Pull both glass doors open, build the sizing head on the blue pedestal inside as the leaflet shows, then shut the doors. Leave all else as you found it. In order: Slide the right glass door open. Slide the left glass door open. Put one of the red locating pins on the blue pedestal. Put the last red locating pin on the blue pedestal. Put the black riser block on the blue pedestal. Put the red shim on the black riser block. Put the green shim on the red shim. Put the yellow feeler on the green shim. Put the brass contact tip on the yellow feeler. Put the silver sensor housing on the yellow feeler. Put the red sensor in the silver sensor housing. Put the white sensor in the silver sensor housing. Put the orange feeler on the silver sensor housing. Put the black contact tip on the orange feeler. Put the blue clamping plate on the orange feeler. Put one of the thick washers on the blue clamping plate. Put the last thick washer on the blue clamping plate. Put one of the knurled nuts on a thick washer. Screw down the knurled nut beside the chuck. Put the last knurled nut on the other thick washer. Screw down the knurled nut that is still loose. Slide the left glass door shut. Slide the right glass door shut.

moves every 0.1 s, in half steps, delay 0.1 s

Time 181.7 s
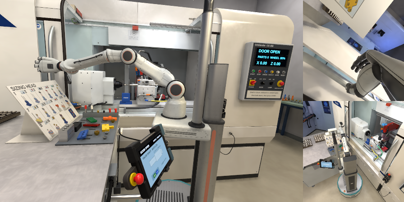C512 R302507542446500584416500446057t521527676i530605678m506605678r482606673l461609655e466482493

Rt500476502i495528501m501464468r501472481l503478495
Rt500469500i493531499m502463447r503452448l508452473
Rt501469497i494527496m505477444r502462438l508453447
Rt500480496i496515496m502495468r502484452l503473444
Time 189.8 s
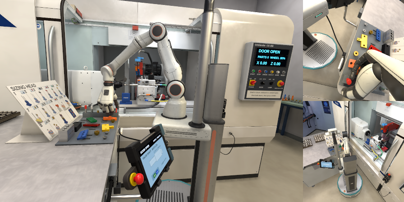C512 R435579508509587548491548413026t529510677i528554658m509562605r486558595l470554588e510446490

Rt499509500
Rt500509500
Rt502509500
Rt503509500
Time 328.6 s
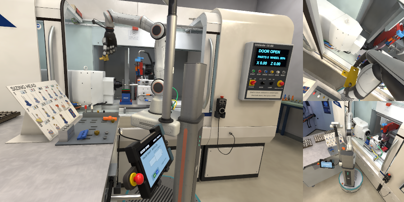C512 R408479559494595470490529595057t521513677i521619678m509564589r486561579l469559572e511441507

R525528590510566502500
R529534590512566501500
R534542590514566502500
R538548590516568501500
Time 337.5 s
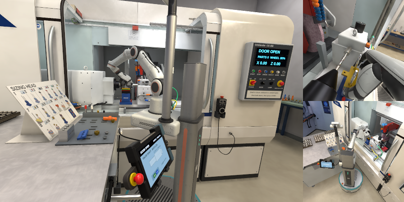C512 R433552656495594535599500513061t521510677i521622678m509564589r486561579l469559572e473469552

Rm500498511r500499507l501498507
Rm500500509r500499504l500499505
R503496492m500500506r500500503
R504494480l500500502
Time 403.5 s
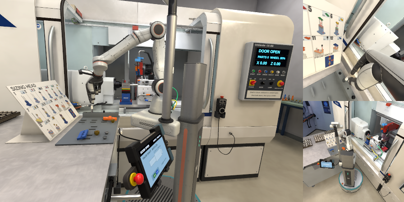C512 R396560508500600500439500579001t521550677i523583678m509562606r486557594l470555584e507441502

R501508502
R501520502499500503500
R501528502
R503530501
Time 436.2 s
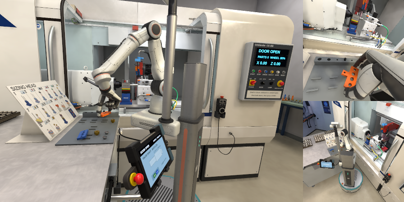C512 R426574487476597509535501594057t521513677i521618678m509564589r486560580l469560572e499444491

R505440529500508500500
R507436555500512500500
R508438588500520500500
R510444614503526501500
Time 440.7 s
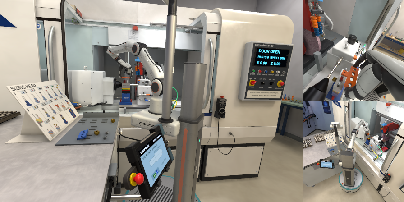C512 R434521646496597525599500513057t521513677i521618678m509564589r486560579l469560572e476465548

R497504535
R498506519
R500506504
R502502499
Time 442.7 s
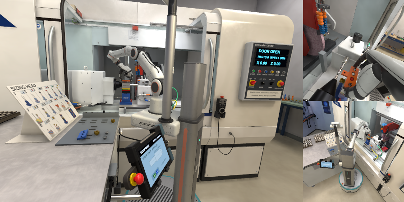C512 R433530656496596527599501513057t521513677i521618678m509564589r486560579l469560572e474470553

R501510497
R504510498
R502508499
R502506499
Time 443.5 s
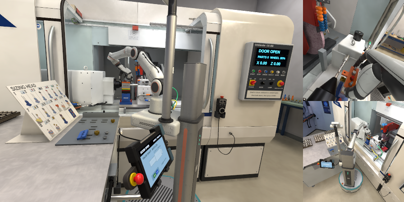C512 R433534656496596527599501513057t521513677i521618678m509564589r486560579l469560572e473470553

hold
R504500498t501512500i501489500
Rt500502500i500498500
Rt500499500i500501500
R501498497t500499500i500501500
Rt500498500i500502500
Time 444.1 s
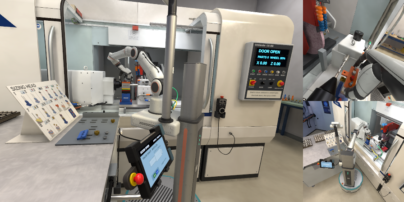C512 R433535656496596527599501513060t521511677i521620678m509564589r486560579l469560572e474470553

Rt500498500i500502500
Rt500493500i500508500m500499505r500499502l501498503
Rt500495500i500507500m500499508r500499505l500498505
Rm500500508r500496507l501497508
Rm500500508r500498508l500499505
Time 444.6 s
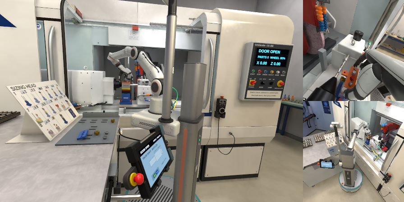C512 R433535656496596527599501513068t521505677i521627678m509563594r486559582l469558575e474470553

R504496494m500499507r500500505l500501504
R505494482m500499506r500501505l500500502
R505488462r500500503l501500502
R508482436r500500503
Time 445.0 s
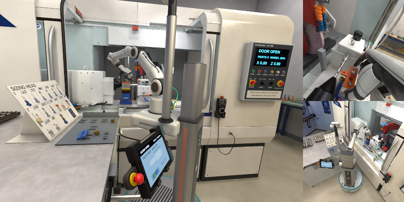C512 R433534655496596527599501513069t521505677i521628678m509562603r486558590l469557581e474469552

R512478420r500500502l501499502
R514478420
R511480428
R511484437l500499501
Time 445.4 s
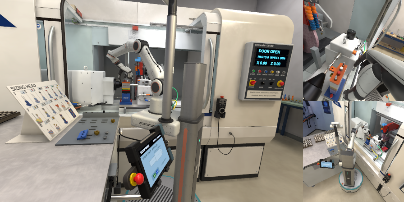C512 R435531641495596528599501513069t521505677i521628678m509562605r486558593l470556583e480458541

R509488451
R505494475
hold
hold
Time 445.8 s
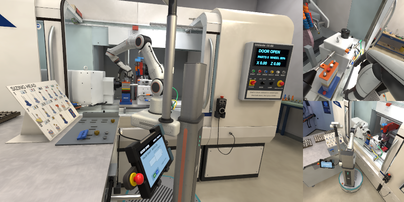C512 R436528629495596528599501513069t521505677i521628678m509562605r486557594l470555584e484453534

R502498499
R502496495498496501500t500504500i500497500
R500490487496482500500t500510500i500491500
R496484478491468500500t500511500i500489500
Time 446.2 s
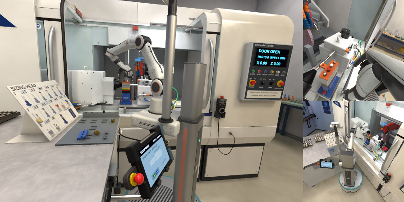C512 R436528629495596527599501514068t521505677i521628678m509562605r486557594l470555584e484453535

R493478468487456502500t500511500i500489500
R490476462485448501500t500510500i500489500
R488474459484442499500t500510500i500488500
R488474457485440496500t500509500i500488500
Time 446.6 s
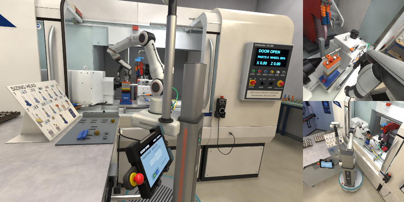C512 R434524623489598515590504544047t521519677i521613678m509562605r486557594l470555584e492448527

R488474457484438495500t500509500i500487500
R487474455484436495500t500510500i500487500
R487478455486436494500t500510500i500487500
R488480454489438492500t500511500i501487500
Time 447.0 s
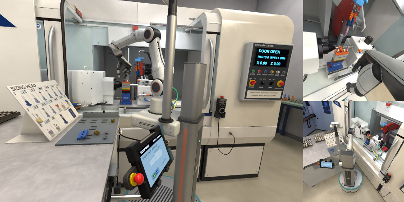C512 R431519612490599497560508579027t521531677i521597678m509562605r486557594l470555584e501443519

R490482453488438490500t501511500i501493500
R490484453490436489500t501511500i501495500
R491486455493436490500t500504499i501492498
R494488452493438490500i500498500
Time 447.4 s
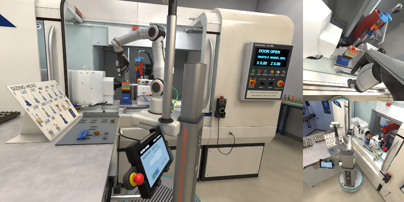C512 R429516602503599487517513598007t522545677i522585679m509562605r486557594l470555584e508441513

R497492450493438490500t499500500i500499500
R497496450495436489500t500511497i501492497m500500498r500500498l501501498
R500500451497436490500t500499500i500502500m499500500r500499500l501500500
R500504451497438490500t500499500i499502500r500500501
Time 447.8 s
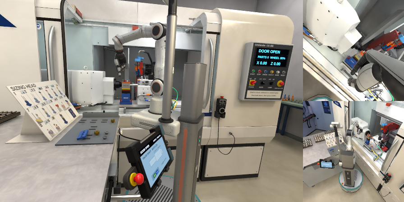C512 R428514591518597487471518594001t521549676i523579677m509562605r486557593l470555584e514441508

R500506451496438491500t501504499i501497499m500500499r500500499l500500499
R498510452496436491500t501515496i502487495m500500495r500500496l500500496
R499512453497436490500t502517495i503485494l501501496
R501516453497436490500t499493503i498509503m500500503r500500502l500500502
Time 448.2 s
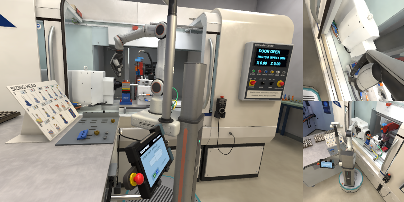C512 R428515583529596496436522574000t522552675i524577676m509562604r486557593l470555583e519440504

R500520455498438492500t499493502i498508503m500500504
R500524455498438492500t499494502i498509503
R498526452498436492500t500498501m500500501
R498528452497436495500
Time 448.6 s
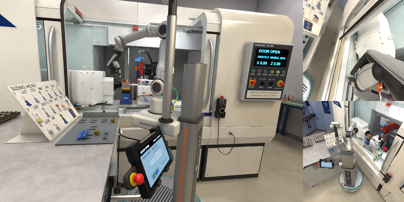C512 R428520572535593514409530530000t521550676i523581678m509562605r486557593l470555584e523441501

R497534450496436496500
R497536448494436496500
R494538447491434496500
R492540448490436498500
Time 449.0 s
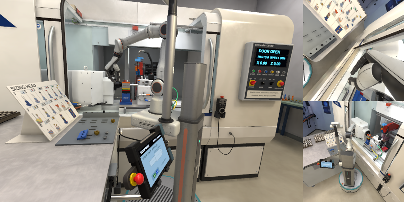C512 R427527562528591530408534483002t521550677i522583678m509562605r486557594l470555584e525441500

R492544444488438499500
R492542439487438502500
R490544436487438504500
R489544432484438508500
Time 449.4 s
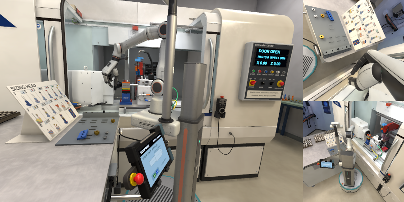C512 R424535550513593534427532439002t521550677i522583678m509562605r486557594l470555584e524441501

R488546426479438511500
R484544423474440511500
R483546421471442510500
R484552423472446507500
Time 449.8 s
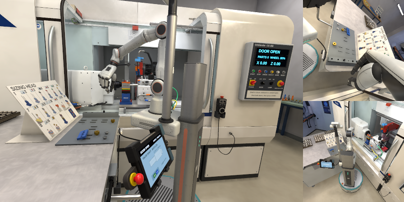C512 R420545534492597523462519409002t521550677i522583678m509562605r486557594l470555584e518440504

R489566425476456505500
R495572431481470503500
R500566446489486501500
R504554462494496501500
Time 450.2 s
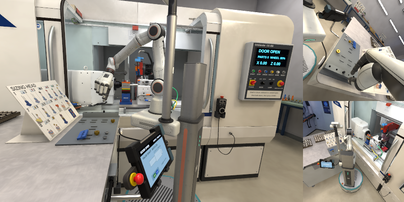C512 R416559517483598504494503400002t521550677i522583678m509562605r486557594l470555584e506442510

R507538474496498500500
R508524485497500499500
R504510496
hold
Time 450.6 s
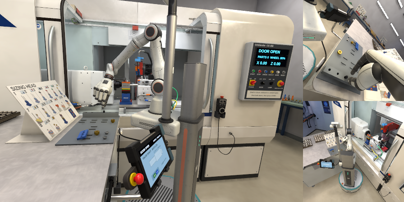C512 R417568510483599501496501400002t521550677i522583678m509562605r486557594l470555584e502442511

hold
hold
R502500499
hold
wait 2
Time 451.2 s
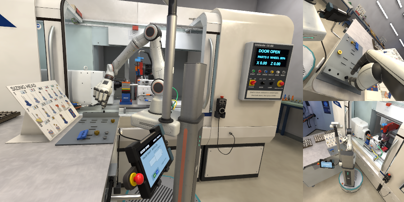C512 R417568510483599501496500400002t521550677i522583678m509562605r486557594l470555584e501442511

hold
hold
R502498504
hold
hold
R503500501
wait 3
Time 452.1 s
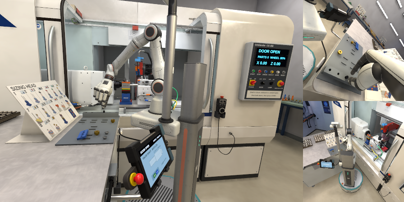C512 R417568510483599501496500400002t521550677i522583678m509562605r486557594l470555584e501442512

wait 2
R502502499t500496500i499504500
R502508499i499505500
R502520499
R502528499498500501500i500502500
R502530499
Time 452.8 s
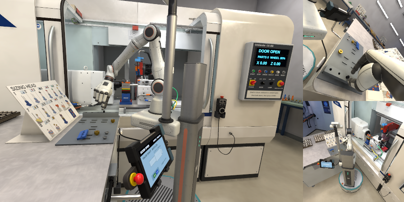C512 R417571510483599501496500400007t521546677i522587678m509562605r486557594l470555584e500443512

R503524501
R503516501
R503510501
hold
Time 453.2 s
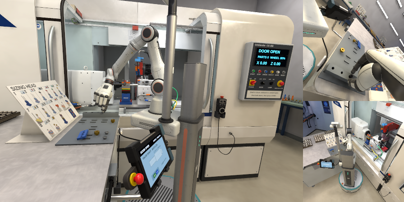C512 R417576510483598500496499400007t521546677i522587678m509562605r486557594l470555584e496444514

hold
hold
Rt500506500i500496500
hold
Rt500506500i500496500
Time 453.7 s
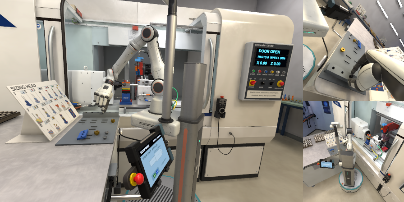C512 R417577510483598500496499400007t521546677i522587678m509562605r486557594l470555584e496444514

Rt500505500i500495500
Rt500501500
Rt501504499i501497499
Rt501508497i501494497m500500497r499500497l501500498
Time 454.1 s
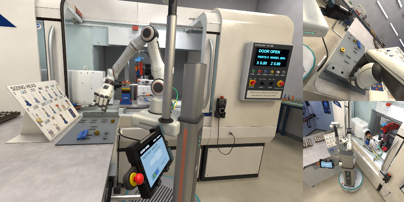C512 R417576510482598500496499400000t521551677i522582679m509562605r486557594l470555584e496444514

Rt502513496i502490496m500499495r500500496l501501496
Rt501511496r500500496
Rt501511497i502489497m500500495r500500496l501501496
R502498499m500500495r500500496l501501497
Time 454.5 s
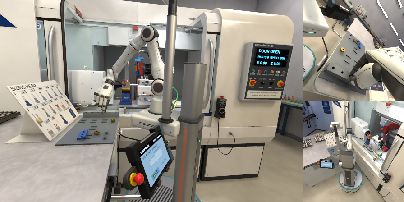C512 R417577510482598500496499400000t521553676i523582678m509562601r486557590l470556581e496444514

R502492499r500501496l501501497
R503482501m500500496r500501496l500501497
R501472502m500500496r499501496l500501497
R501468502
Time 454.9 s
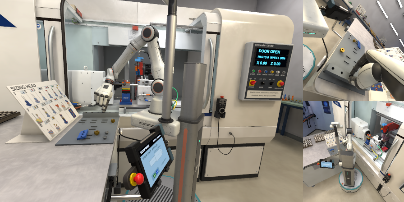C512 R417575510482598500496499400000t521553677i523581678m509562596r486558585l470558576e497443513

R503468501m500500496r499501497l500501497
R502472499
R502478499m500501497r500502498l500501498
R501486502
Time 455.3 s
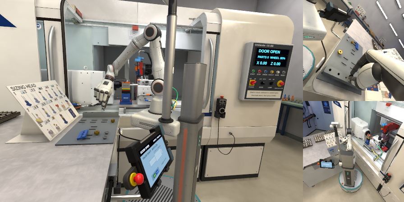C512 R417568510482598500496499400000t521553677i523581678m509562591r486559581l469559573e501442512

hold
Rm500501499r500502499
hold
R502498499
hold
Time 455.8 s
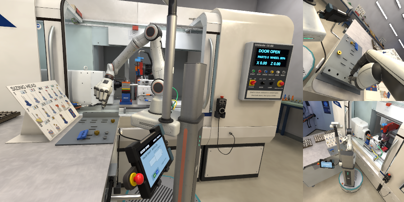C512 R417567510483598500496499400000t521553677i523581678m509564589r486561580l469560572e502442511

hold
hold
R501480502
R504460507500502500500
R506444526500508500500
